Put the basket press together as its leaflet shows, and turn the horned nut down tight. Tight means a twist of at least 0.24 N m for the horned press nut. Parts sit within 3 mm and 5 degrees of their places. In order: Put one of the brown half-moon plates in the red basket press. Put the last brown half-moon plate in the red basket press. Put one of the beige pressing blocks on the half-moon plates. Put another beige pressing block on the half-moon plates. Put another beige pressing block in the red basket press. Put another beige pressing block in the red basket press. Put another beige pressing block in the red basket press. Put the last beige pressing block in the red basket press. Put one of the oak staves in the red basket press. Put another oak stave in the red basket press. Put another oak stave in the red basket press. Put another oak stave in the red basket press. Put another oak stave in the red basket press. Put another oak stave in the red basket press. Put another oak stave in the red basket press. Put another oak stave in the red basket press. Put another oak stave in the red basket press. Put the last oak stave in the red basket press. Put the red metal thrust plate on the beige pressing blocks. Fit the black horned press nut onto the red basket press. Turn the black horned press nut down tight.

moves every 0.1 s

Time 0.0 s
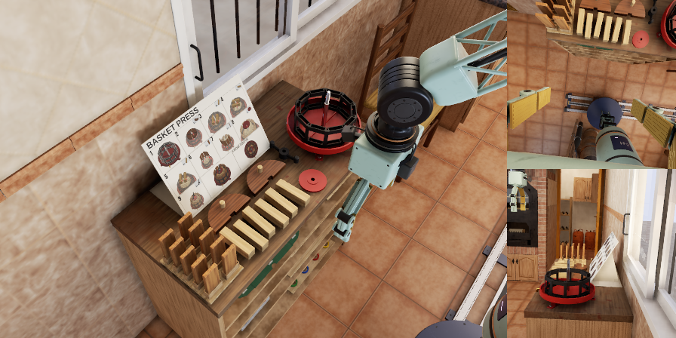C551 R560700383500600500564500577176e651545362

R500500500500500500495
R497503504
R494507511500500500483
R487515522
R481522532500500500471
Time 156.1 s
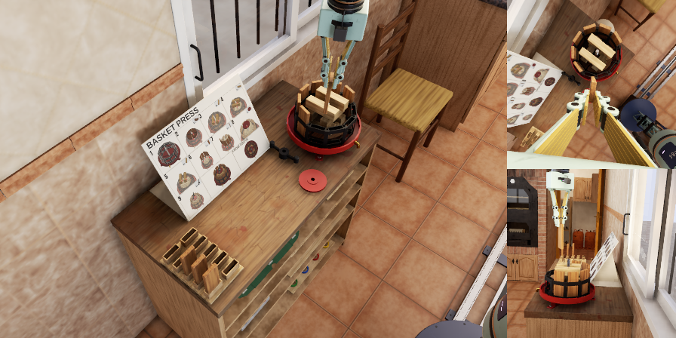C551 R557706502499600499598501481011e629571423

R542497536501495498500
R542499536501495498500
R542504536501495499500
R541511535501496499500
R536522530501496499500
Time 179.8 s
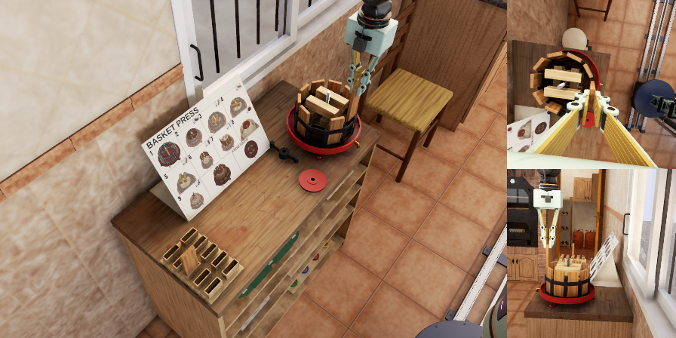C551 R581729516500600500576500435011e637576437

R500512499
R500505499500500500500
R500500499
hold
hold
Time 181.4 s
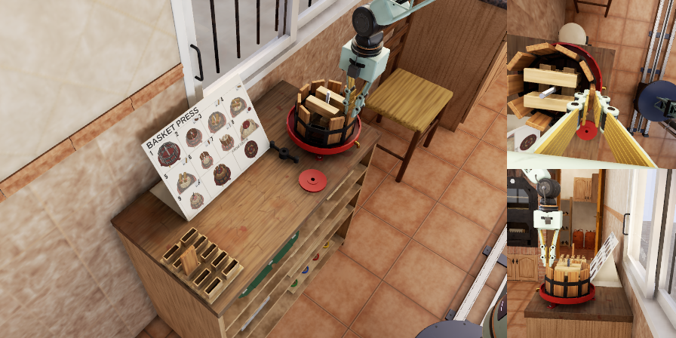C551 R580752516500600500576500435011e630586446

R500507500
hold
hold
R500500500500500500510
R500500500500499500506
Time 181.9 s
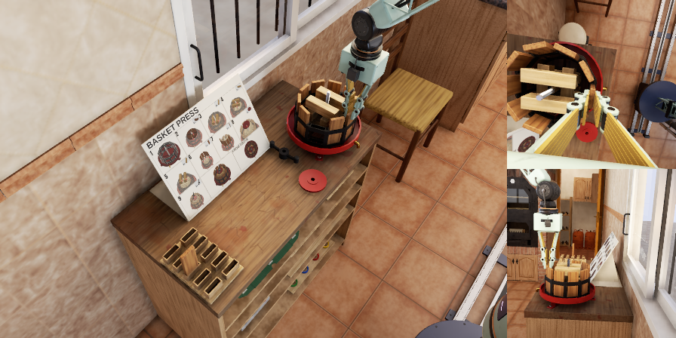C551 R580753516500600500576500435011e630587446

hold
hold
R500496500
R500487500
R498480497
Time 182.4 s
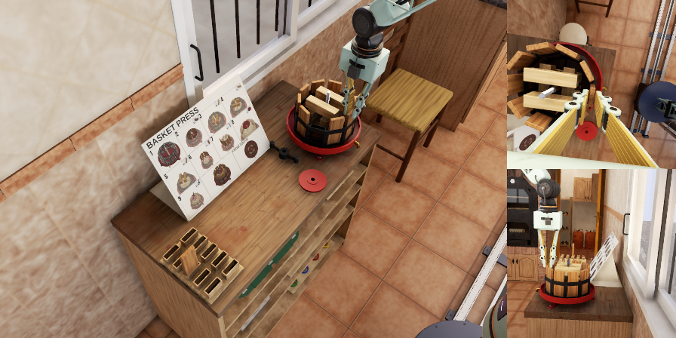C551 R580750516500600500577500436017e630586445

R494477494
R485481486
R474487474
R465494465
R461499461
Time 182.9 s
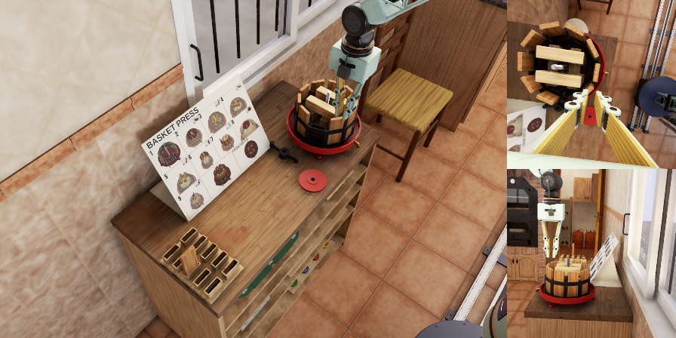C551 R568743504500600500577500436017e627581437

R461502461
R461502460
R461501460
R461501461
R461502461
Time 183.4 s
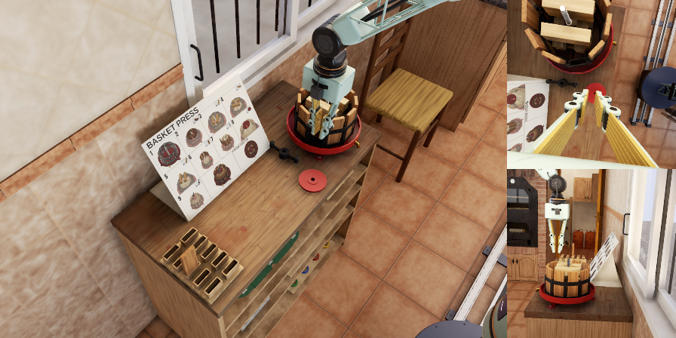C551 R548743483501600501577500436017e615581425

R461502461
R461502460
R461501461
R460501461
R461501461
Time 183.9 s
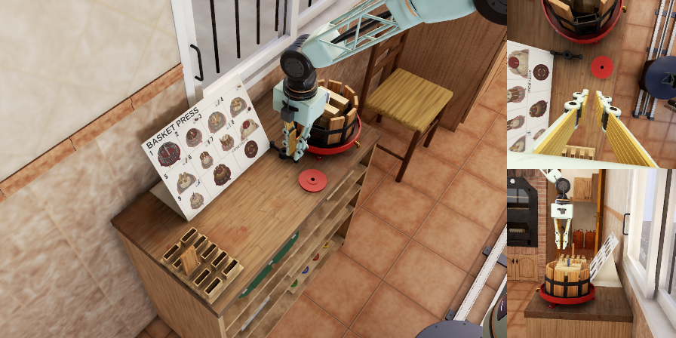C551 R527744463501600501577500436017e603584414

R462502461
R461502461
R461502461499500501503
R461501461
R461501461
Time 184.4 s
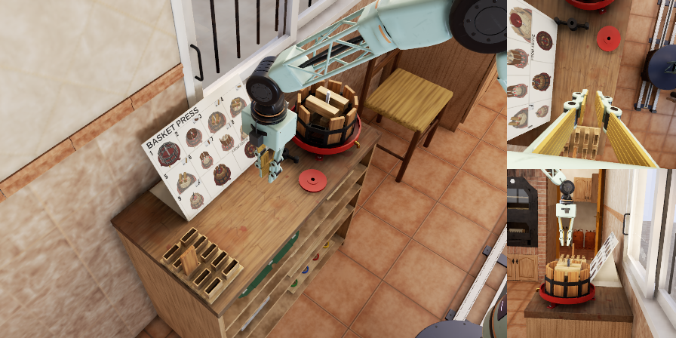C551 R506745442501600501577499436020e591588403

R460502461
R461502461
R461502461
R461502461499499502500
R461502461
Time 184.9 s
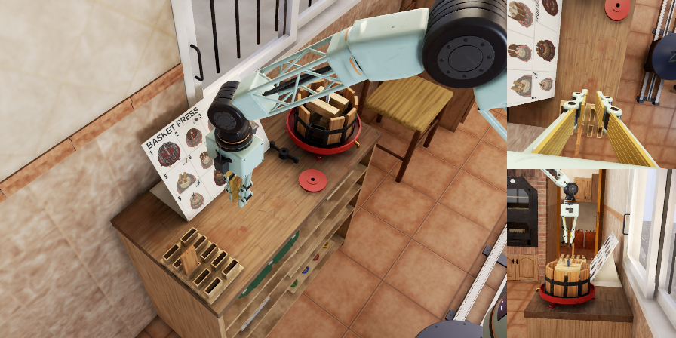C551 R485746422501600500577499436020e579596391

R461501461499500502503
R460502461
R461503461
R461504461
R461505461
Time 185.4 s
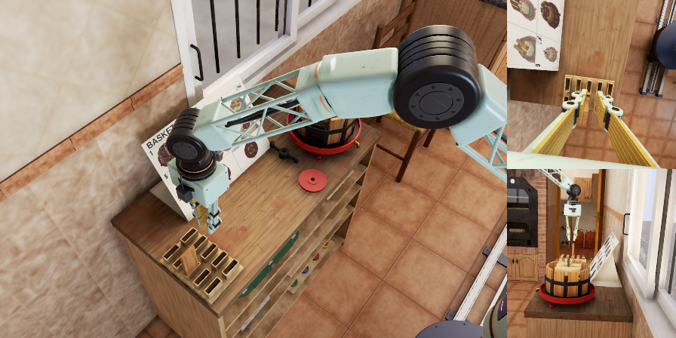C551 R465747401501600500577499436023e568606380

R462506462
R469508468
R478510478
R488509489
R496505497
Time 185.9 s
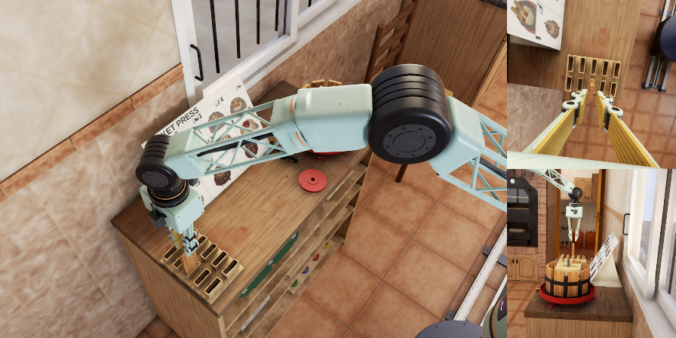C551 R452751389501600500577500436023e558618372

hold
hold
hold
R500510500500499500500
R500520500
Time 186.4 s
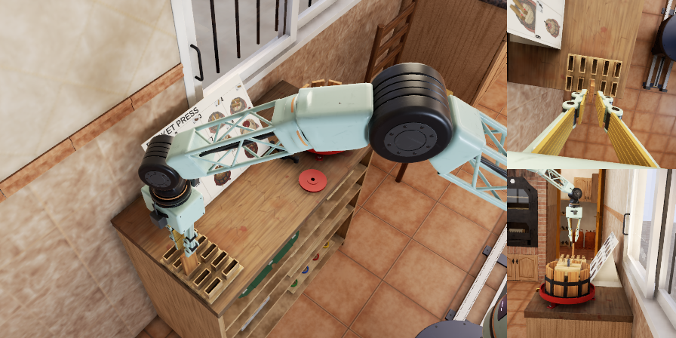C551 R453753389500600500578500437023e559618373

R500526500
R500522500
R500513500
hold
hold
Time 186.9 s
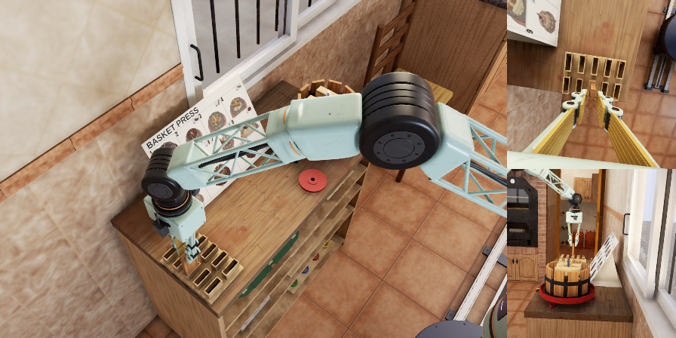C551 R452761389500600500578500437023e556623373

R500499500500500500477
hold
hold
hold
hold
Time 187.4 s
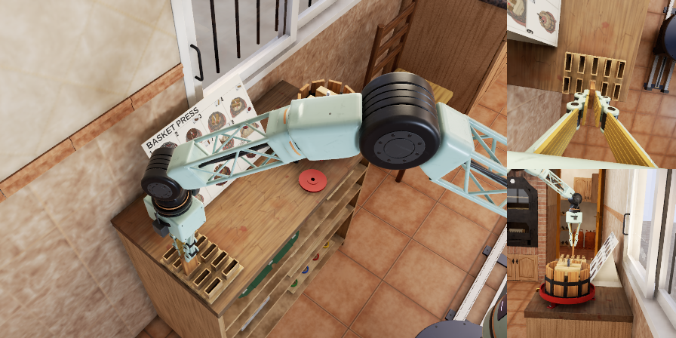C551 R452761389500600500578500437011e556623373

hold
R501498500
R500490500
R500479500
R500468500
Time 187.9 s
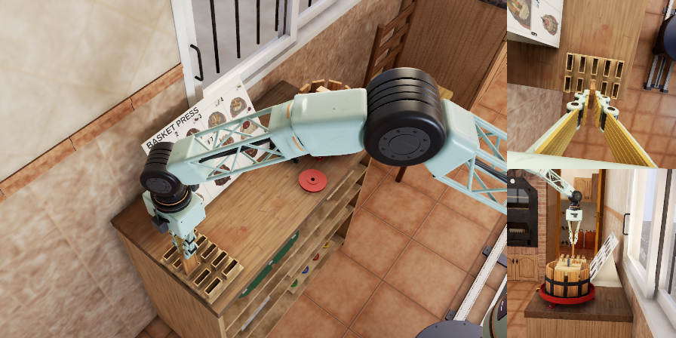C551 R452755389500600500578500437011e557620373

R502462503500499500500
R510464512500495500500
R520469524500490499500
R529478535500485499500
R533484541499482499500
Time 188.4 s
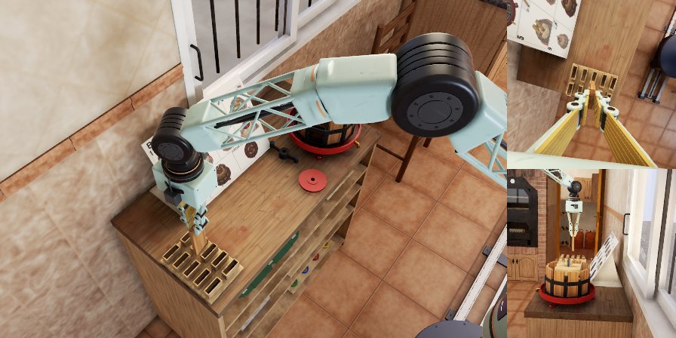C551 R462740400499600500587501451011e566607377

R536489544500481499500
R537492545500481499500
R537493544501480498500
R536494545501480498500
R536496544501481498500
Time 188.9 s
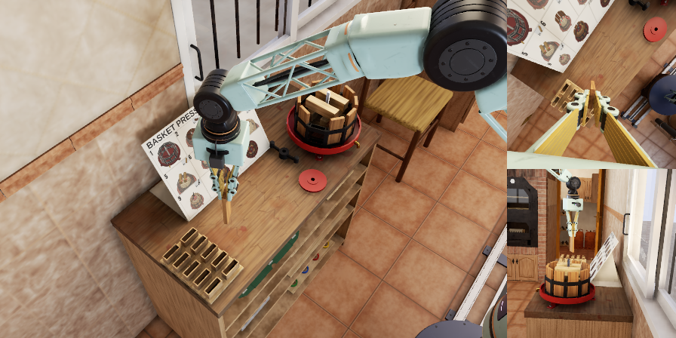C551 R481736423499600499599501485011e579595389

R537496544501481499500
R537495545501480499500
R536494545501481499500
R536495544501481498500
R536495544501481498500
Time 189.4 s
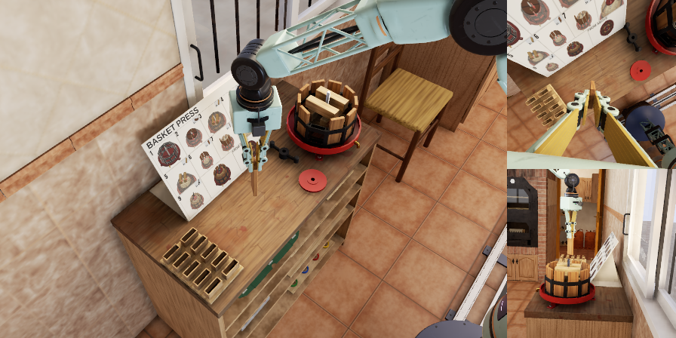C551 R500733446499600500598501521011e591588401

R536495545501480499500
R536496545500480499500
R536495544501481499500
R537494544501481499500
R537495544501481499500
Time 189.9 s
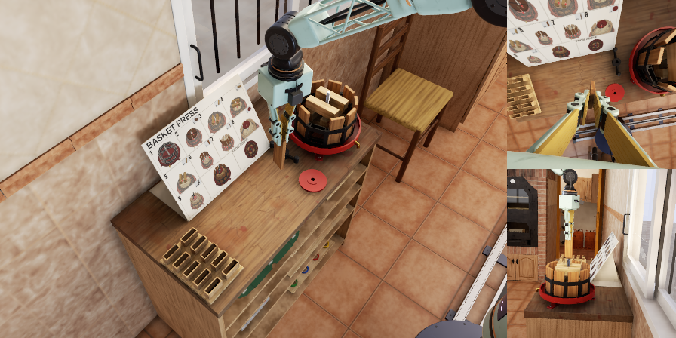C551 R520731469499600499584501554011e602584413

R537495544501481499500
R536496544501481499500
R536495544501480499500
R536496545501480499500
R536497544501481499500
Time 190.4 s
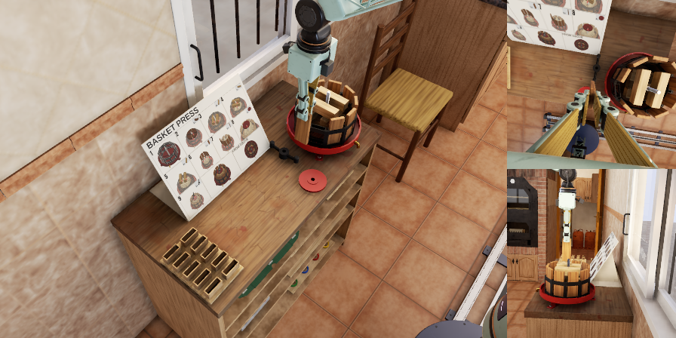C551 R539729493499600499560502580011e613582425

R536499544502481499500
R534501542502482499500
R526504532501487499500
R516507520501492499500
R507506508502496499500
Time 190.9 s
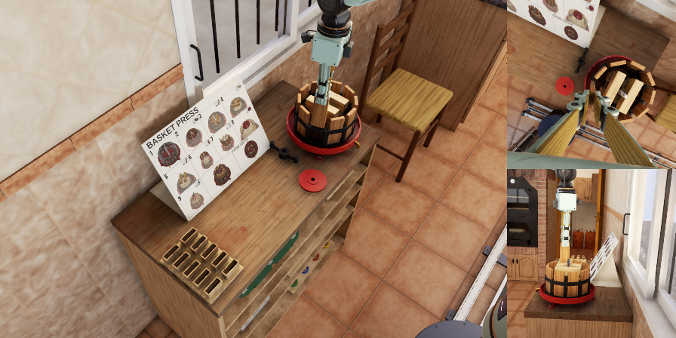C551 R553731509499600499538501592011e621584435

hold
hold
hold
hold
R500500500499500500500
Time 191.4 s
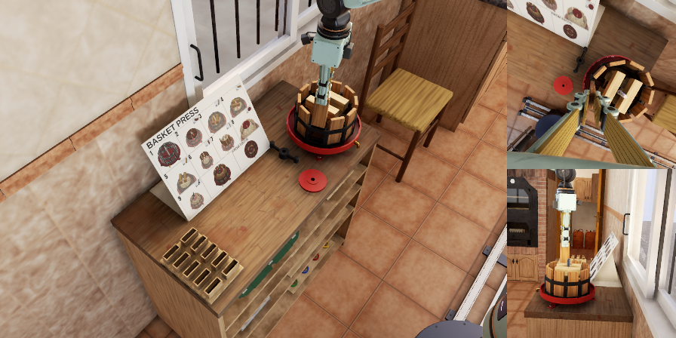C551 R553731509500600500538500592011e620584435

R500502500
R500504500
R500506500
R500508500
R499514500
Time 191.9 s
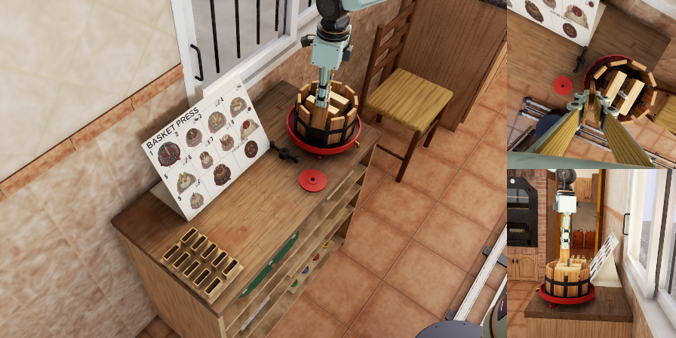C551 R553734509500600500538500592011e620585436

R499522500
R500530500
R500534500
R500531500
R500523500
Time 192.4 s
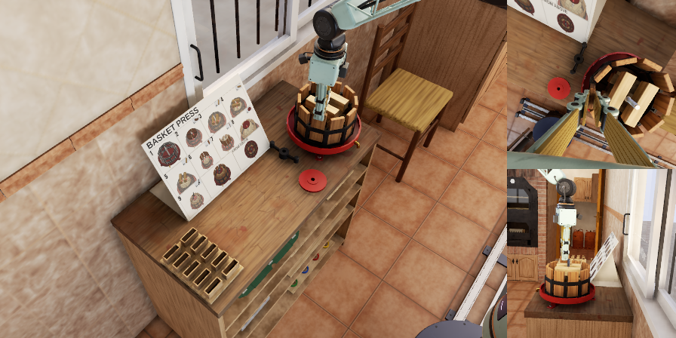C551 R552749509500600499538500592011e616592440

R500515499
R500512500
R500508500
hold
R500501500
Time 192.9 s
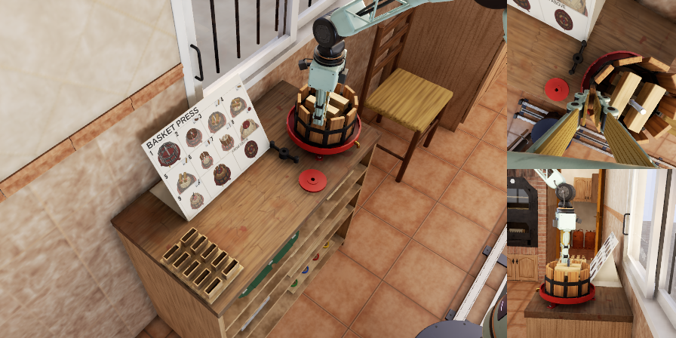C551 R553753509500600500538500593011e614594442

hold
hold
R500501500500500500510
R500501500500500500506
hold
hold
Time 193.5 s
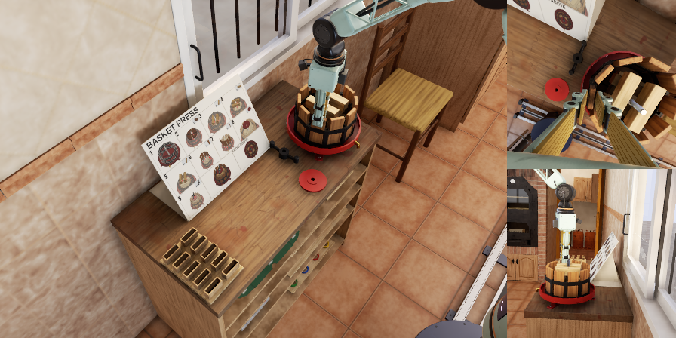C551 R553754509500600500538500592018e614594442

R500495500
R500487500
R500477499
R500468499
R499471493
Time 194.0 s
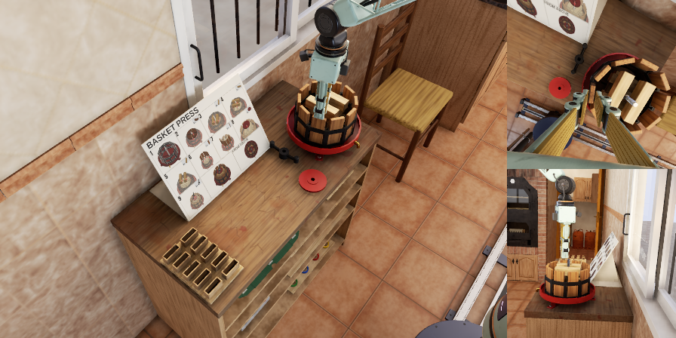C551 R552743509500600500538500592017e617590439

R498483483500499500500
R496501471500499499518
R495515462500499499500
R495523461500499500540
R496526465499498500531
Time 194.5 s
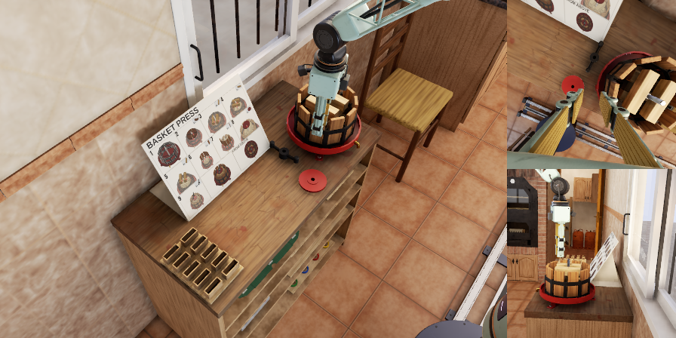C551 R550747492500600501536499593048e615585431

R496529471499499500540
R496532473499499500500
R497537473499499500532
R497542475
R497548479499500500521
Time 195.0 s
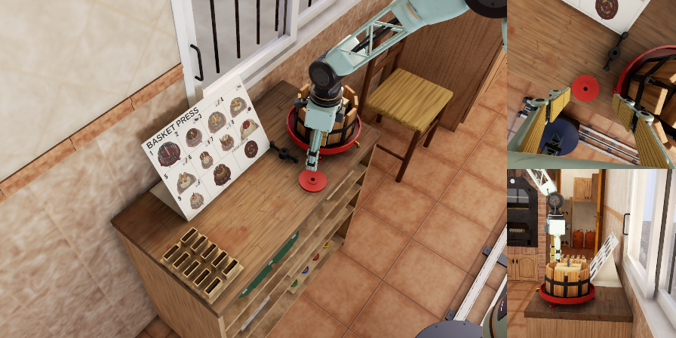C551 R548767478501600500535499594105e606590429

R499549484
R499543489500499501500
R500532495
R500518499
R501507500
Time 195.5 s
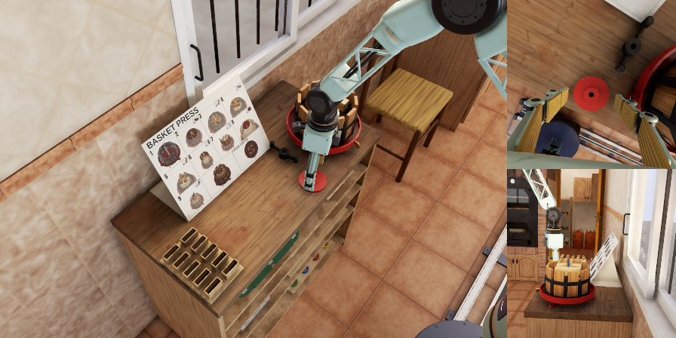C551 R548784474500600500534500594111e598601433

hold
R500499500
hold
hold
R500506500
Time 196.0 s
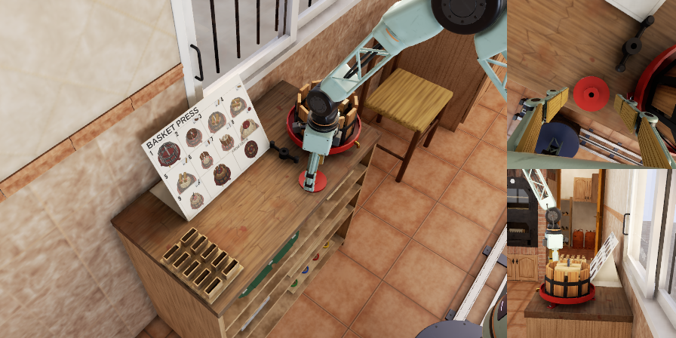C551 R548784474500600500534500594111e598601433

R500513500
R499518500
R500515500
R500509500
R500503500
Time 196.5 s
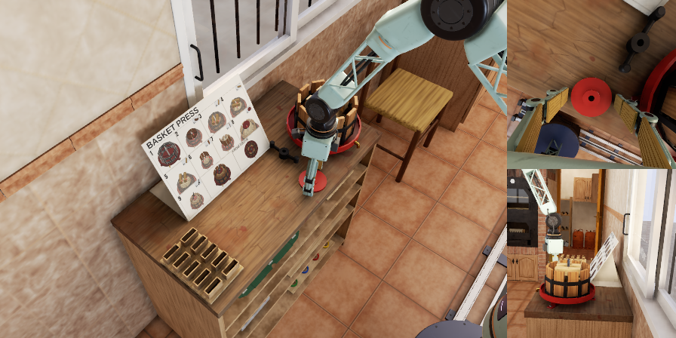C551 R548791474500600500534500594111e595605435

hold
R500500500500500500460
R500500500500500500460
R500500500500500500460
R500500500500500500460
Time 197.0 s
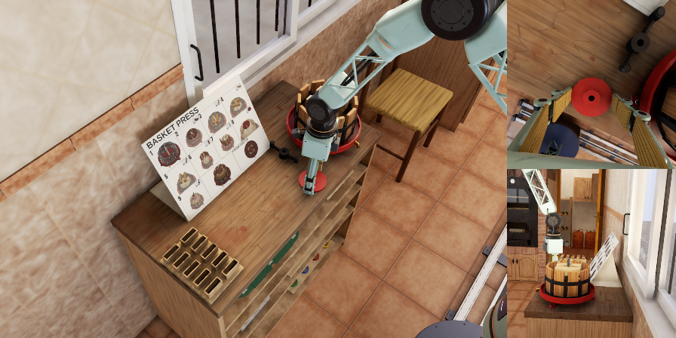C551 R548791474500600500534500594089e595605435

R500500500500500500460
R500500500500500500490
R500499500500500500490
R500491500500500500490
R500480500
R500464501
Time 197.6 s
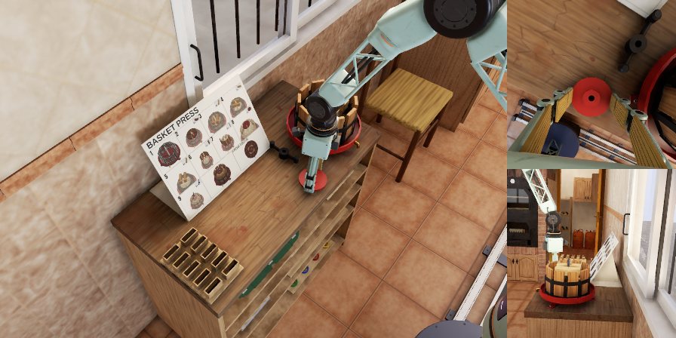C551 R548787474500600500534500594088e597603434

R501452503
R502445506
R502444509
R502446513
R504447517
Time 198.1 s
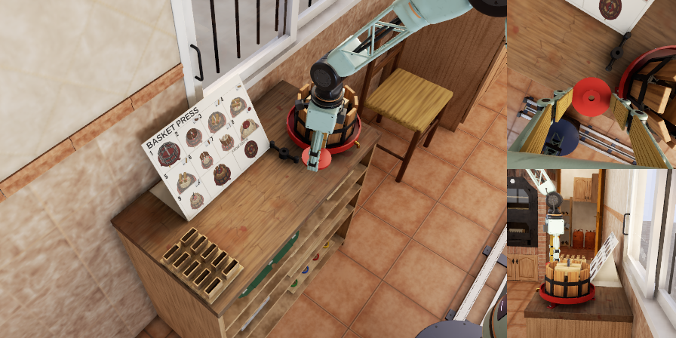C551 R549761478500600500534500594088e608587427

R506450523
R507454530
R508461537
R509467543
R511476547
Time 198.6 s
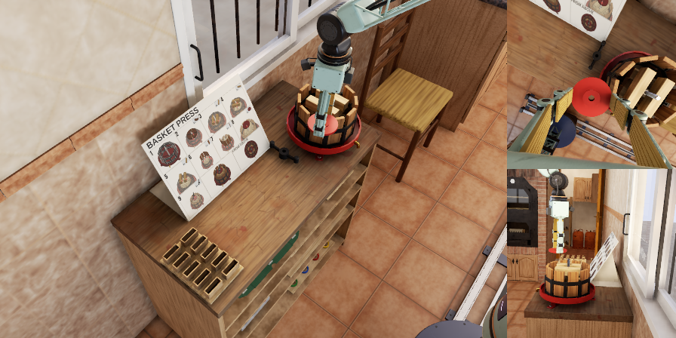C551 R553738495500600499534501594088e619581429

R512482550
R512489552
R512495553
R512503552
R511508549
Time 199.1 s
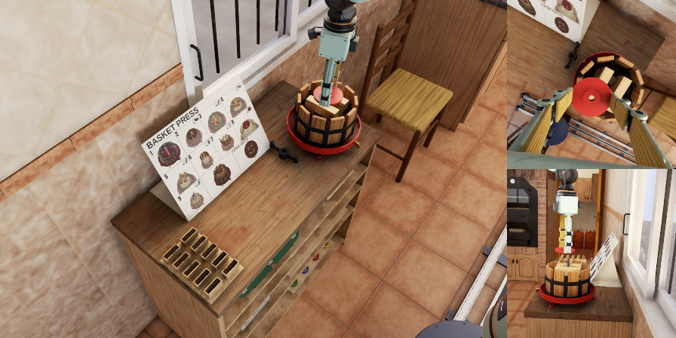C551 R559734521500600498534502594088e623589444

R508512535
R505512520
R501508507
hold
hold
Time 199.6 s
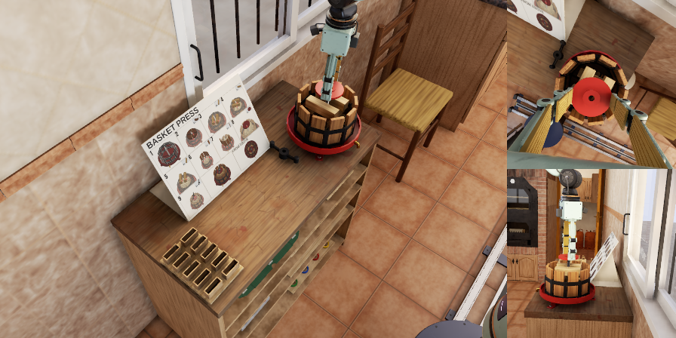C551 R562739532500600500534500594088e623595450

R500498499
R500499500
R500501500
R499504499
R499507499
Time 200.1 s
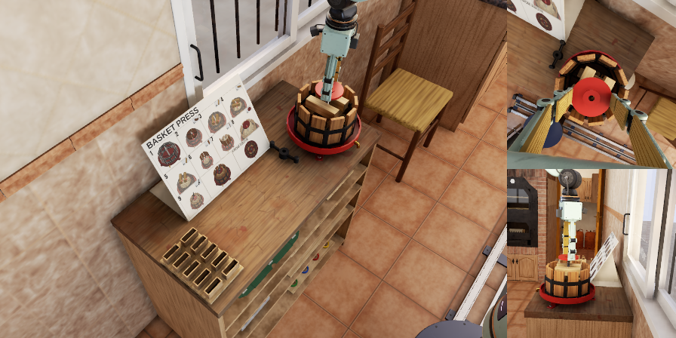C551 R562740532500600500534500594088e623595450

R500508500
R500513500
R500517500
R500517500
R501511499
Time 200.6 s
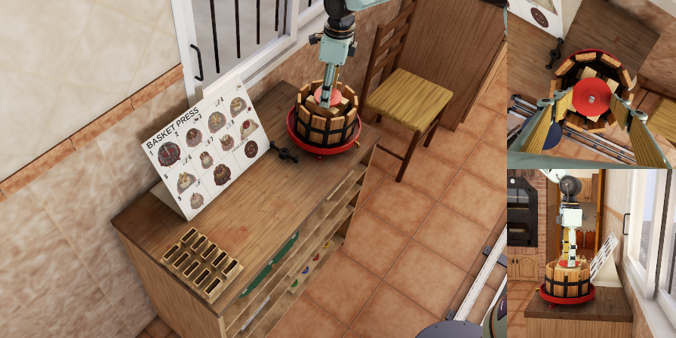C551 R562747532500600500534500594088e621598452

R501504499
R500501500
hold
hold
R500500500500500500518
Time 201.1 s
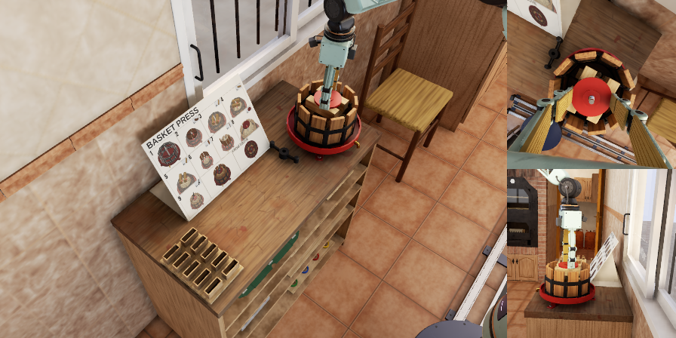C551 R562749532500600500534500594088e621599453

hold
hold
hold
hold
hold
R500496500
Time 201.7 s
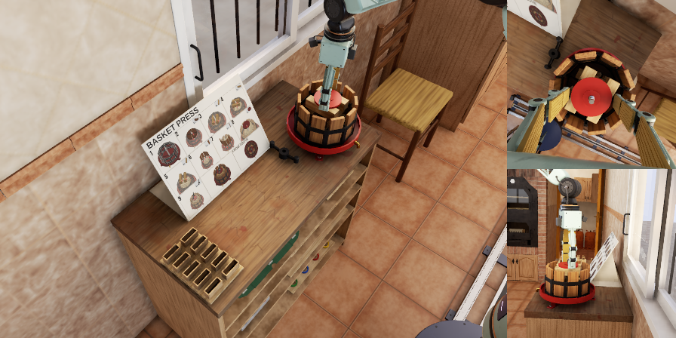C551 R562749532500600500534500594106e621599453

R500488500
R497477498500500500496
R493468494500499500500
R484468487500496500485
R473475479500494500500
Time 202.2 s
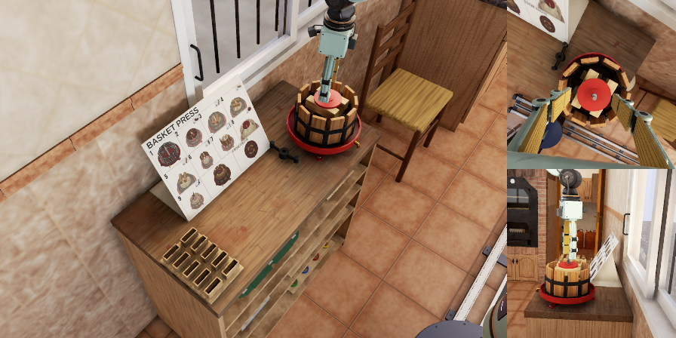C551 R559737529499600501532500595093e622594448

R464487473500492499484
R459498469499491499500
R459508469499491500483
R460515470499491500500
R462520471500491501486
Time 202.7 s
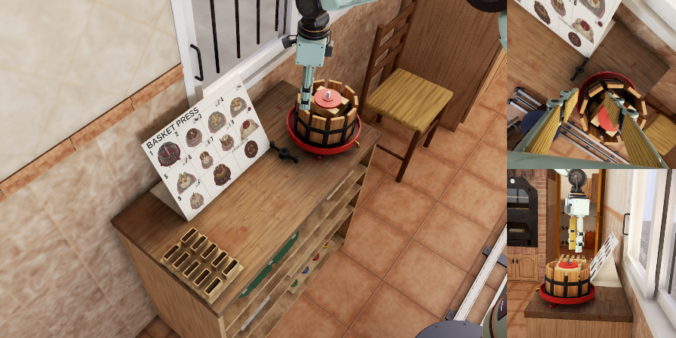C551 R538736514501600500517500599065e610595440

R464525472500492501500
R471530477499494501494
R478533484499495501500
R488540491
R496545496
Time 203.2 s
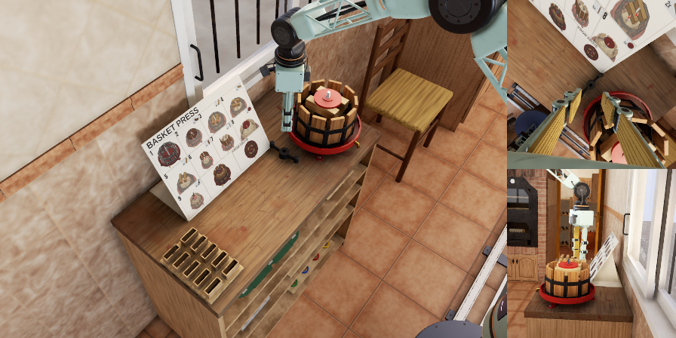C551 R524752504501600500506500600050e598605438

R500550499
R501550501
R501544501
R501531501
R500517500
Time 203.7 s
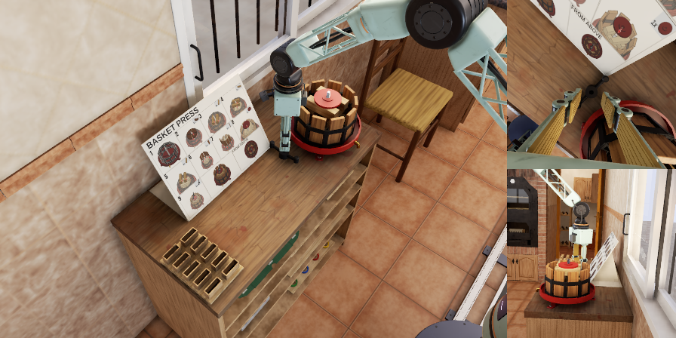C551 R524775504501600499506501600050e593617443

R500507499501500501500
hold
hold
hold
R500505500
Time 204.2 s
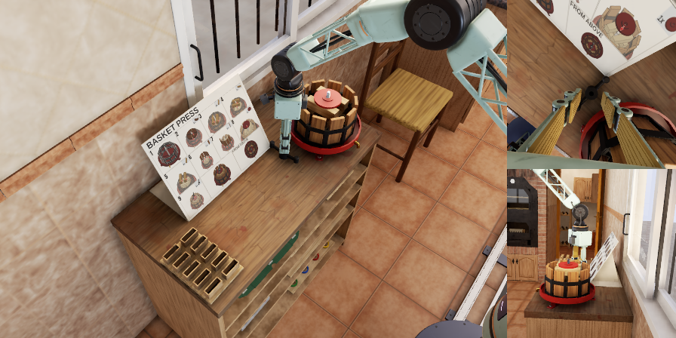C551 R524777503500600500506500600050e592617443

R501510500
R500518501
R500522501
R500520500
R500514500
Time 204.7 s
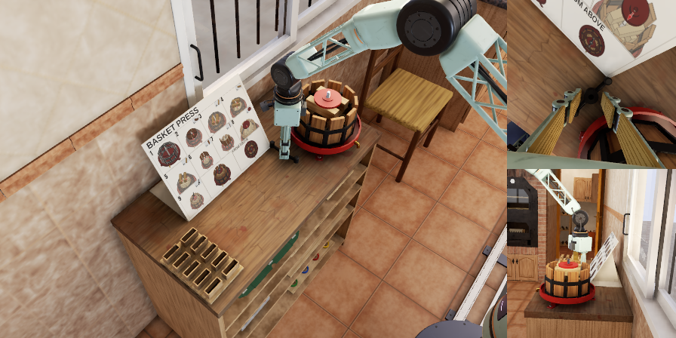C551 R524786504500600500506500600050e590622446

R500506500
hold
hold
R500499500500499500460
R500500500500499500460
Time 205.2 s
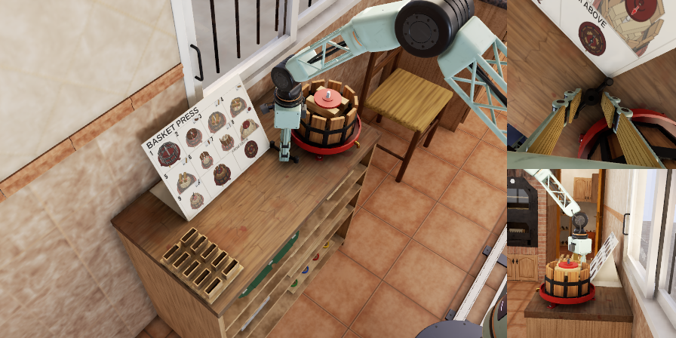C551 R524788503500600500506500600050e590623446

R500500500500500500460
hold
hold
R500500500500500500460
R500500500500500500465
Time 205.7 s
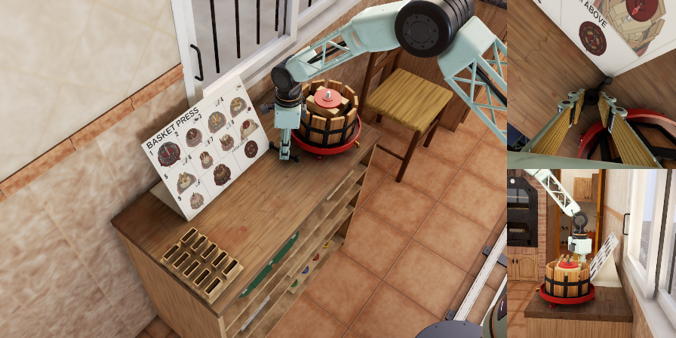C551 R525788503500600500506500600035e590623446

hold
R500498500
R500491500
R500480500
R501464501
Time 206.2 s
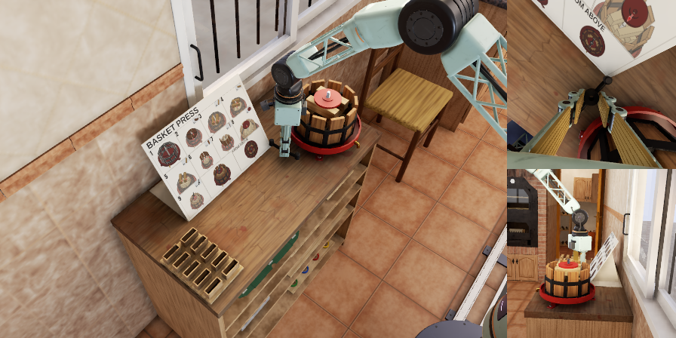C551 R524782504500600500506500600034e591621445

R502452502
R504446503
R506445504499499499500
R509446507499498499500
R512447509500497500500
